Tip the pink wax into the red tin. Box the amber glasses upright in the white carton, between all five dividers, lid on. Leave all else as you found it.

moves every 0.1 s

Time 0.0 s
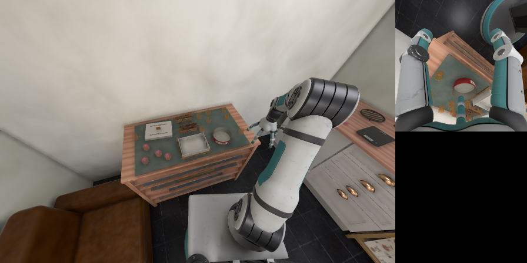C551 R602672383500600500400500498158t500410647i585472647m553573647r447573647l415472647e565548309

R500499499
Ri502499499l498499499
Ri510497495l490497495
Ri519494489l481494489
Ri518494489l482494489
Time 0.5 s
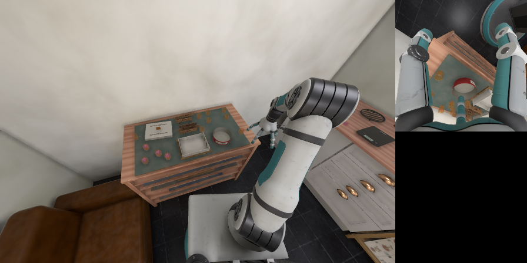C551 R602672383500600500400500498158t500410647i598468640m553573647r447573647l402468640e565548309

Ri516495489l484495489
Ri512496491l488496491
Ri507498494l493498494
Ri504499496l496499496
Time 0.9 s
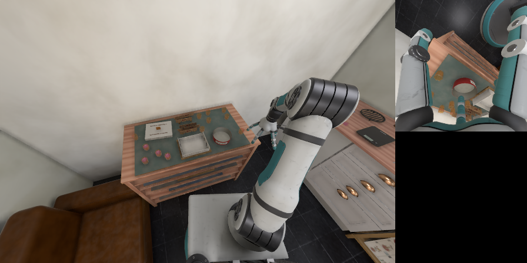C551 R602672383500600500400500498158t500410647i611464631m553573647r447573647l389464631e565548309

hold
R496500499t500504500m498497500r502497500
R490502500t500507500m496494500r504494500
R479505502500501500500t500510500m494492500r506492500
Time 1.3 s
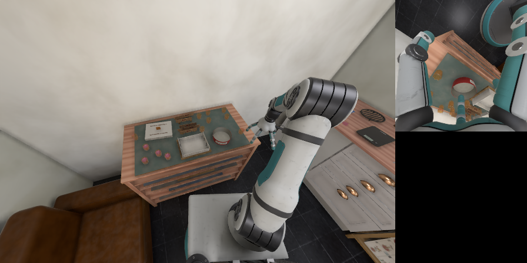C551 R599673383500600500400500498153t500415647i612464629m550568647r450568647l388464629e564548310

R467508504t500510500m494492500r506492500
R458510505500501500500t500509500m494491500r506491500
R452511506500502500500t500507500m494491500r506491500
R450512506t500505500m494491500r506491500
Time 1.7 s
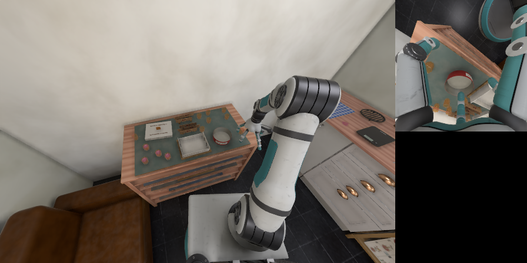C551 R582677386500600499400500500131t500426647i612464629m543559647r457559647l388464629e558548312

R450513506501501500500t500505500m493491500r507491500
R450513506501502500500t500506500m493491500r507491500
R450512506500502501500t500507500m493491500r507491500
R451512506500501501500t500508500m493491500r507491500
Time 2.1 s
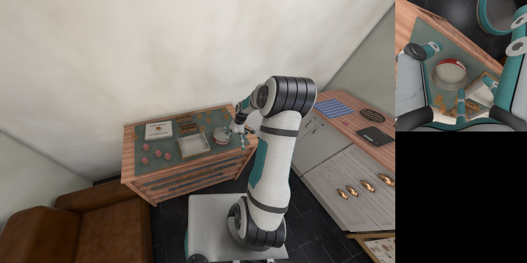C551 R557683389500600500400501503106t500434647i612464629m534547647r466547647l388464629e549550316

R451513506500501501500t500508500m493491500r507491500
R451513506500502501500t500509500m493491500r507491500
R451512507t500509500m493490500r507490500
R451512506501501500500t500509500m497495500r503495500
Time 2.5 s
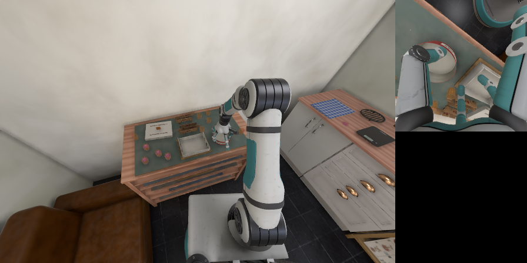C551 R538689392500600499400500505084t500443647i612464629m527538647r473538647l388464629e540553321

R451512506501502500500t500509500m497495500r503495500
R451512506t500510500
R451513506500501501500
R454512506500502501500t500505499i500500501m497496499r503496499l500500501
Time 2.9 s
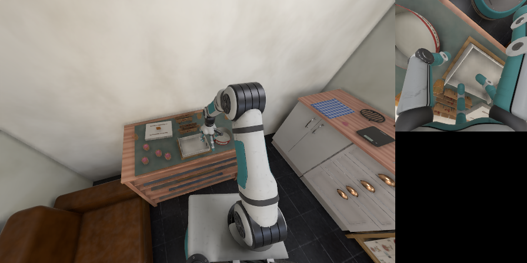C551 R513696396501600500400501507069t500455647i612464629m525533647r475533647l388464629e529559325

R458510506m499500500r501500500
R467508504t500502499m499499499r501499499
R479505502t500503500m501501500r499501500
R490502501501501501500
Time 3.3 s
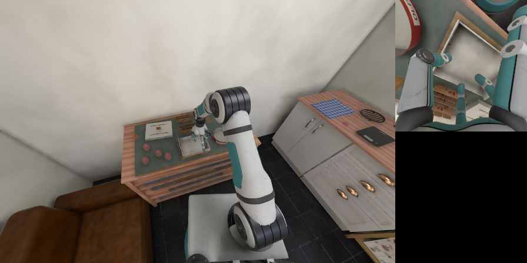C551 R501699398501600500400501508065t500458646i613464629m523532646r477532646l387464629e522565328

hold
Ri500500499l500500499
R501498499
hold
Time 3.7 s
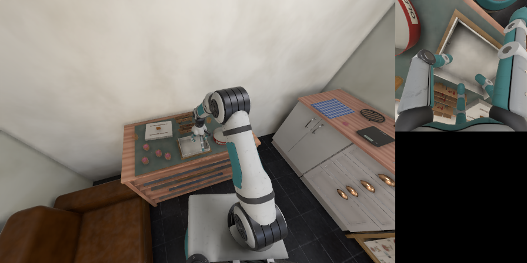C551 R500699398500600500400500509065t500459646i610464632m524533647r476533647l390464632e521565328

Ri504499496l496499496
Ri504499496l496499496
R502498498
hold
hold
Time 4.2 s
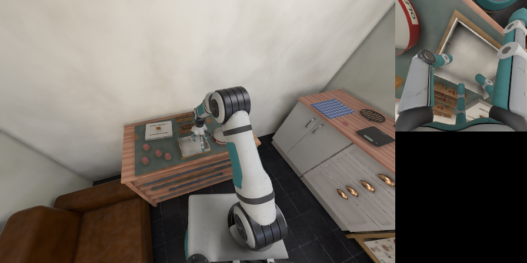C551 R500699398500600500400500509065t500459646i610465632m524533647r476533647l390465632e521564328

hold
B499502500
B496508500
B492516500
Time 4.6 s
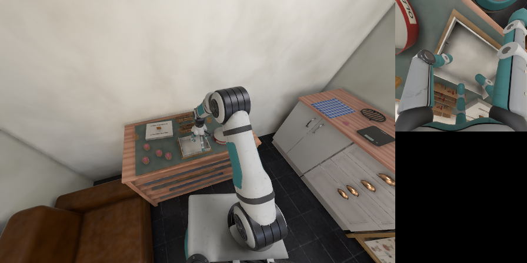C551 R499699398500600500400500509065t500459646i610465632m524533647r476533647l390465632e521564328

B488524500
B484530500
B482535500
B480540500
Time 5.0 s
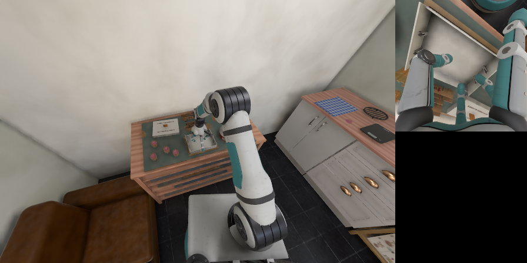C551 R500699398500600500400500509065t500459646i610465632m524533647r476533647l390465632e523564329

B478543500
B477545500
B477545500
B478543500
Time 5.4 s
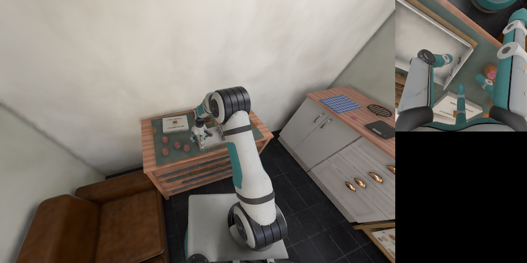C551 R500699398500600500400500509065t500459646i610465632m524533647r476533647l390465632e524564329

B479541500
B481537500
B484532500
B487526500
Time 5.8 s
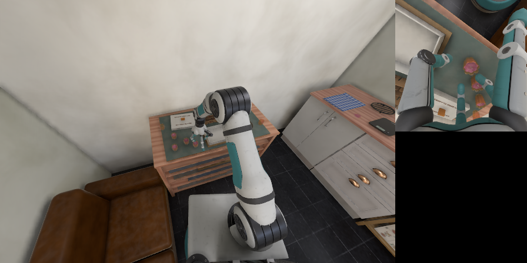C551 R501699398500600500400500509065t500459646i610465632m524533647r476533647l390465632e524564329

B490519500
B494512500
hold
hold
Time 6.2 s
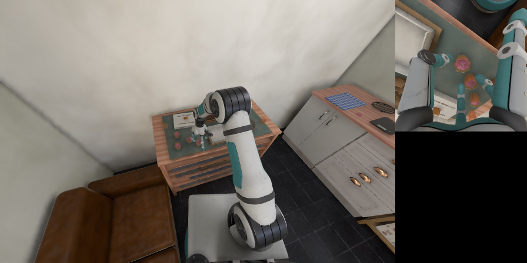C551 R501699398500600500400500509065t500459646i610465632m524533647r476533647l390465632e522564328

hold
hold
hold
R498503499
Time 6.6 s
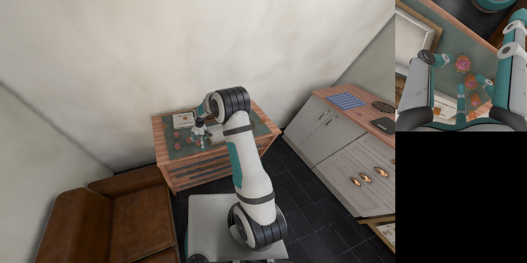C551 R500699398500600500400500509065t500459646i610465632m524533647r476533647l390465632e521564328

R497507499
R496508499
R496507499
R498504499
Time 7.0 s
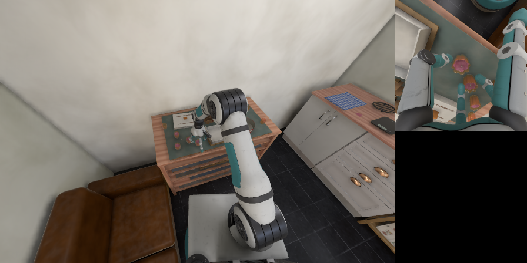C551 R498703398500600500400500509065t500459646i610465632m524533647r476533647l390465632e520567329

hold
hold
R501499499
R501500499t500501500i503499497m499499500r501499500l497499497
R501504499t500505500m497496500r503496500
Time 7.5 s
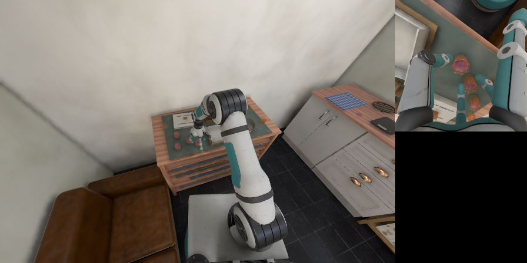C551 R498703398500600500400500509064t500460646i610465632m524532647r476532647l390465632e520567330

R502509500500499500500t500508500m495493500r505493500
R502511500t500510500m493491500r507491500
R502510499t500511500m493491500r507491500
R501507498t500511500m493491500r507491500
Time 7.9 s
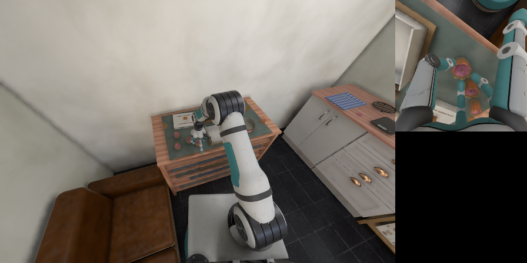C551 R498708398500600500400500508041t500472646i610465632m517523647r483523647l390465632e519570332

R501504498t500503499m498497499r502497499
R501502499t500507496i500500499m495493496r504494496l500500499
R501502499t500513492i497501502m493490493r507490493l503501502
R501502499t500515493i495501504m492489494r508490494l505501504
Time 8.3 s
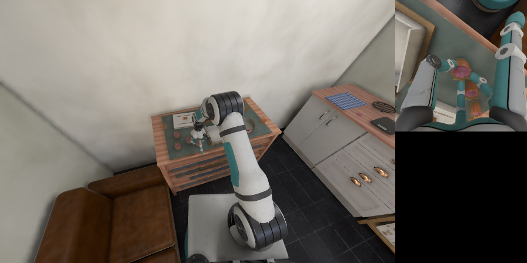C551 R498709398500600500400500508036t500474645i605466636m515521646r485521645l395466636e519571332

Ri495501503r508490495l505501503
Ri497501502l503501502
R501499499r507490495
R502493499502500501500i501500499l499500499
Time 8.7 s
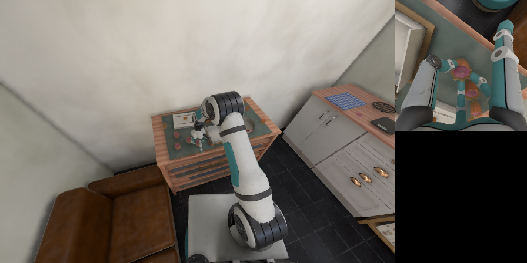C551 R498709398500600500400500508036t500474645i597469642m515521646r485521646l403469642e519571332

R504484500504500502500
R506470501507501502500
R510459503511501503500
R521457508515501504500
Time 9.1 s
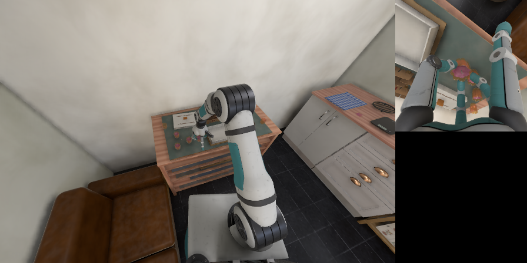C551 R500698399497599511400496509036t500474645i596469643m515521646r485521646l404469643e523561325

R533463514517501504500
R542475519518501502500
R546486523519501500500
R547491524519501499500
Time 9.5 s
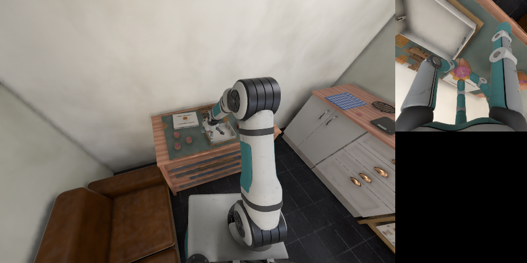C551 R517686409494592538401490508036t500474645i596469643m515521646r485521646l404469643e532552318

R548493524518502499500
R549493524518502498500
R550493524518502496500
R551494524518503495500
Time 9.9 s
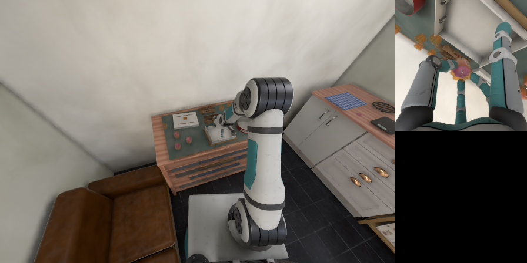C551 R541683422500577564401492509036t500474645i596469643m515521646r485521646l404469643e540552320

R551494524518504494500
R549493524518503494500
R548494525518503493500
R548494525518504493500
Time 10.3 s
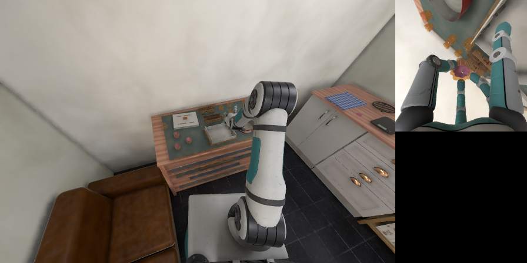C551 R562680434510557582401499512036t500474645i596469643m515521646r485521646l404469643e548558325

R548494525518505492500
R547494524517505492500
R547494525517504491500
R548494525517505491500
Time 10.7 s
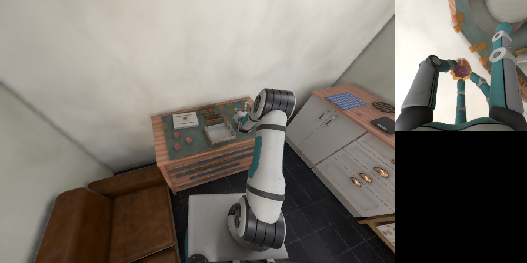C551 R581677444520535592402507518036t500474645i596469643m515521646r485521646l404469643e557569332

R547495525517505491500
R544498524519505491500
R540501522521505491500
R530505516522504491500
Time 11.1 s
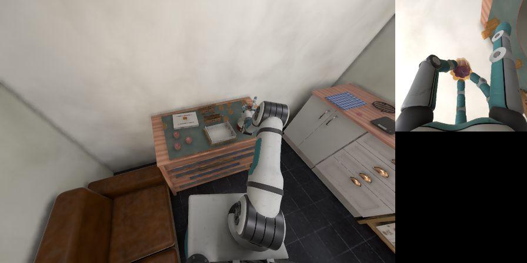C551 R603675455530501595406514530036t500474645i596469643m515521646r485521646l404469643e566587340

R520509510522502492500
R510512505521501493500
R503513501519501494500
R499510499514500496500
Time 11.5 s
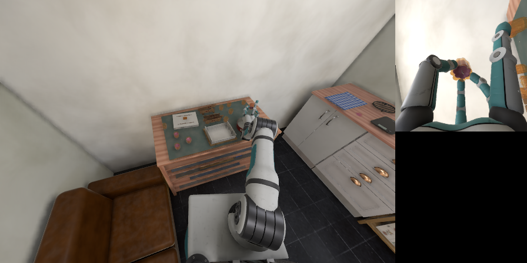C551 R607680457530470590408514536036t500474645i596469643m515521646r485521646l404469643e569612344

R498506499509500498500
R499502499505500499500
hold
hold
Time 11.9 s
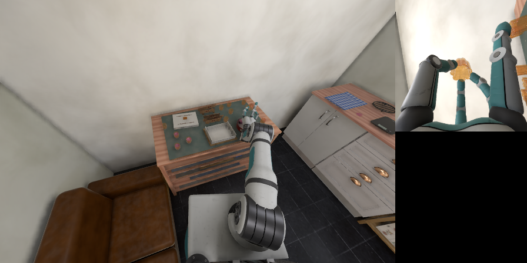C551 R607681457530464588408513536036t500474645i596469643m515521646r485521646l404469643e569621344

hold
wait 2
R499498499
hold
Rt500514493i504499497m493488494r508491495l496499497
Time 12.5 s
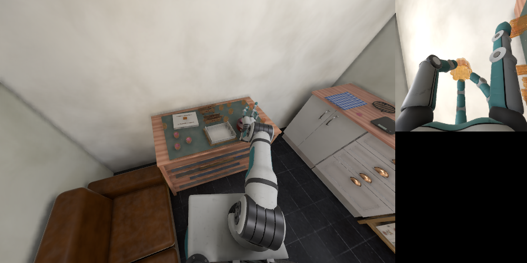C551 R606680457530464589408513536036t500474645i596469643m515521646r485521646l404469643e569620345

R500499499
hold
R500498499499500501500
R500495499497499503500
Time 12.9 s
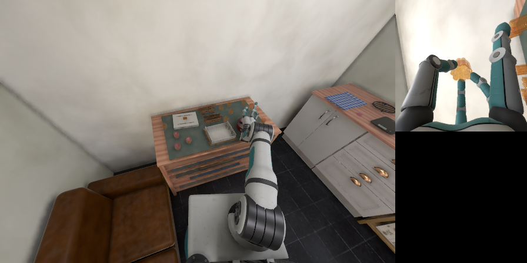C551 R607681457530465589408513536036t500474645i595470643m516521646r485521646l405470643e569620345

R499491499493498506500
R499488498488498510500
R497485497484498512500
R493485497482498514500
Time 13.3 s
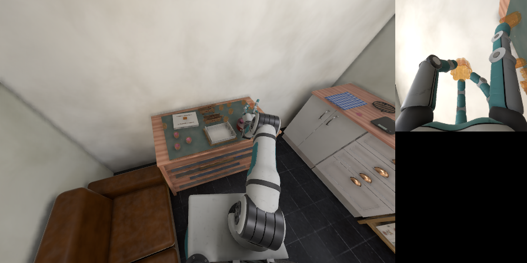C551 R606677457531485594405506532036t500474645i595470643m516521646r485521646l405470643e568602343

R489488496482498516500
R485491495482499517500
R481495494481499517500
R477498492481499517500
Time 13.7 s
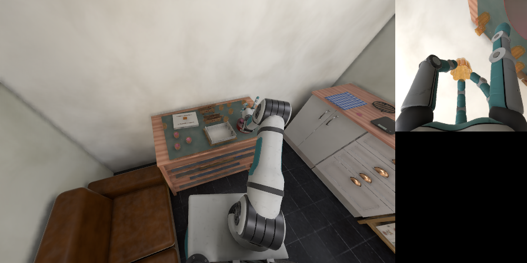C551 R601674456529514595405492530036t500474645i595470643m516521646r485521646l405470643e564581338

R474500491482500516500m492489494r506490495
R473500492481501516500
R474501492481502516500
R474501492481502515500
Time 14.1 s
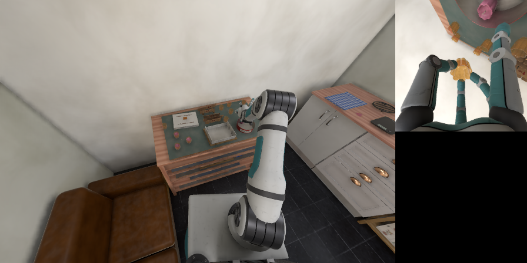C551 R587676452521550584410476537036t500474645i595470643m516521646r485521646l405470643e558569332

R475503493480503514500
R475504493479504514500
R476507493479505513500
R477510494479506511500
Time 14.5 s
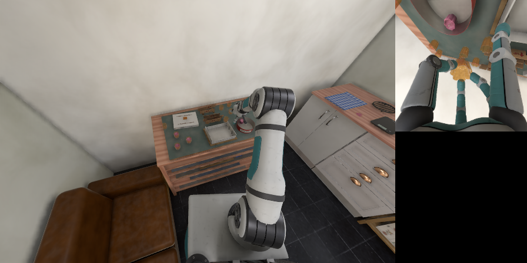C551 R576679449512577563419471551036t500474645i595470643m516521646r485521646l405470643e554566331

R479513494479506510500
R480513494479507509500
R480513494478507508500
R480514494478508507500
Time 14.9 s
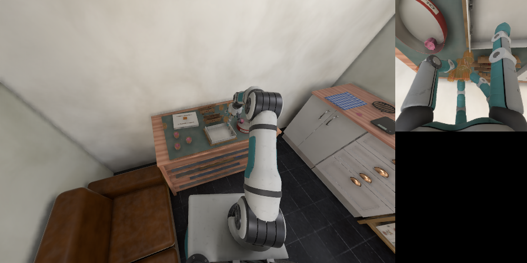C551 R567685446505594534429479567036t500474645i595470643m516521646r485521646l405470643e552575337

R481516495479508506500
R485517496480507504500
R490516497484506503500
R495514497489504502500
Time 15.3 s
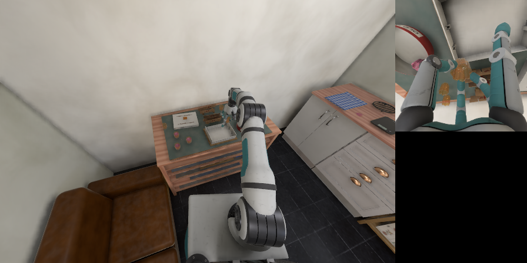C551 R560692444501600508437495578036t500474645i595470643m516521646r485521646l405470643e550594345

R499509497494502501500
R500503498
hold
hold
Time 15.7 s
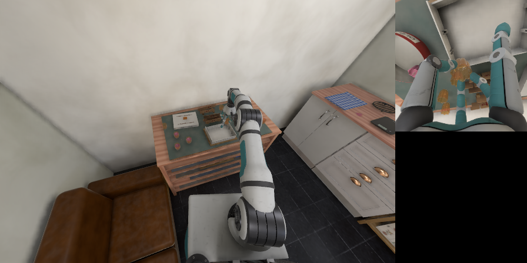C551 R559696443500600500440500580036t500474645i595470643m516521646r485521646l405470643e550601347

hold
hold
hold
R502499498
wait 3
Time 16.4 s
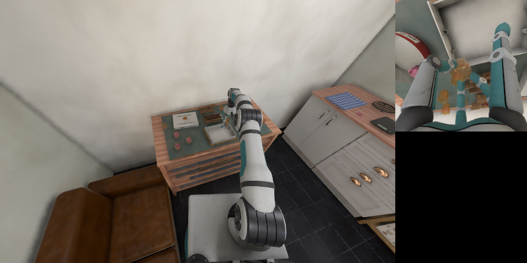C551 R559696443500600500440500580036t500474645i595470643m516521646r485521646l405470643e550601347

R500505498
R500513497
R500522497
R501526498
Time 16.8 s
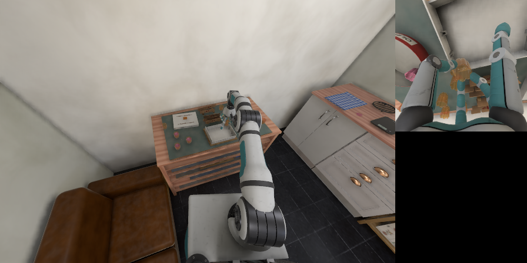C551 R559702443500600500440500580036t500474645i595470643m516521646r485521646l405470643e550604347

R501521499
R501513499
R500506498
hold
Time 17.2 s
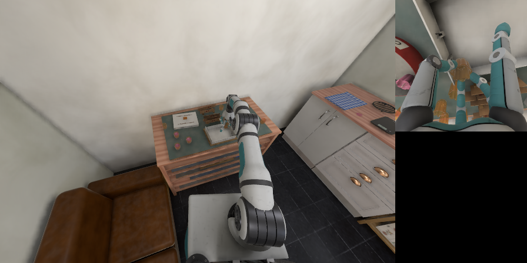C551 R559708443500600500440500580036t500474645i595470643m516521646r485521646l404469642e550608348

hold
Rt500511495i504498497m494492496r505493497l498499499
R501502498t500504499i501499499m498497499r502498499l499500499
R501501498t500499500i501500500m501500500r500501500l499500500
Ri501500500m501500500
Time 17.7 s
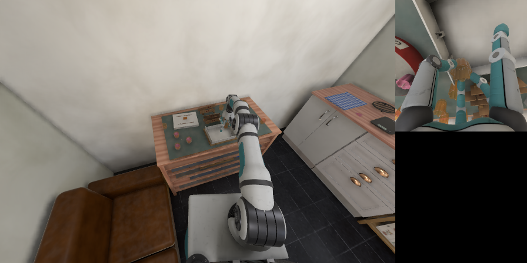C551 R559708443501600500440500580038t500473646i593470644m516522646r484522646l404469642e550609348

Rt500499500m501501500r499500500
R501499498r499501500l501501501
R501493498t500497500i504499497m502503500r498503500l501500501
R499487497t500492500i507498495m504506500r495507500l495498497
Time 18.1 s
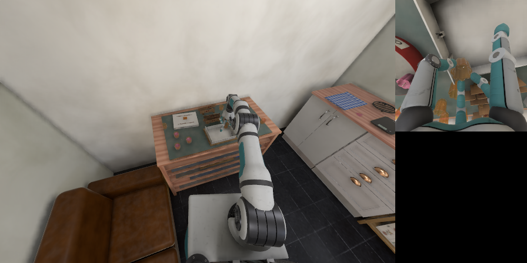C551 R559707443500600500440500580043t500471646i594470644m518524646r483524646l403469642e550608348

R489479492500498501500t500488500i512496491m506508500r494509500l493497495
R477476486500496501500i516494488m506508500r494508500l488496491
R464482481500494500500l490497492
R456492477500493500500i509497493l492497493
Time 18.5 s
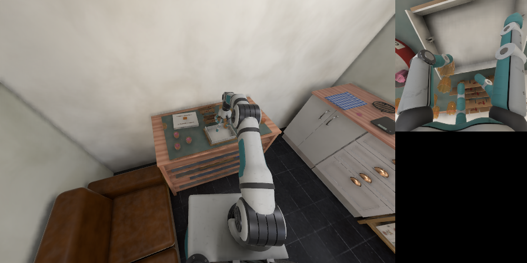C551 R549700438500600500435500576063t500460646i605466636m523532646r477532646l393466635e545593345

R453497476500493500500i504499496r499501501l496499496
R453499476500492500500i504499496l496499496
R454499476500492500500l497499497
R454499476499492500500t500499501i502499498l498499498
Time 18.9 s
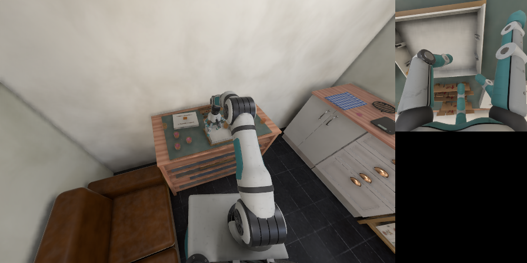C551 R526699427500600501426500567065t500460646i608465634m524533646r476533647l390465632e535582341

R454499475499492501500i502499498l498499498
R454499476500492501500l496499496
R454498476500492500500l496499496
R454499476500493500500
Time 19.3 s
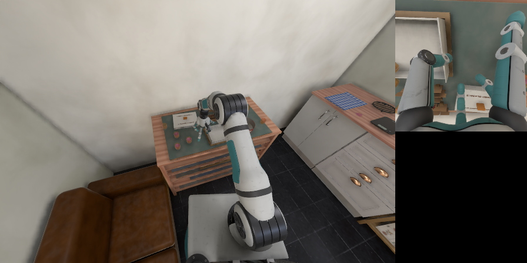C551 R505699417500600500418500557066t500459647i607465634m524533646r476533647l390465632e525576337

R454499476500493501500
R455500476500492501500
R459501478499492500500
R464504481499494500500
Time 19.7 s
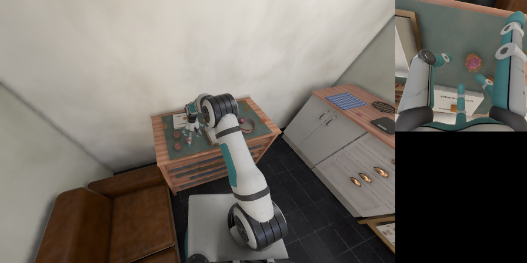C551 R487700408500600500413500548066t500459647i607465634m524533646r476533647l390465632e515574333

R476508487500496501500
R489509493
R497505497
hold
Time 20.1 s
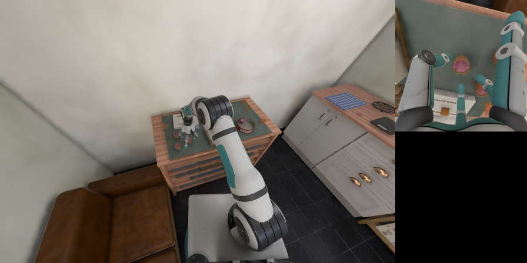C551 R480703405500600500411500545066t500459647i607465634m524533646r476533647l390465632e511575332

hold
hold
R500504498t500504500i506498495m498498501r503497500l497499497
R500509498500499500500t500508500m496495501r505494500
R500511498t500511500m494493501r506491500
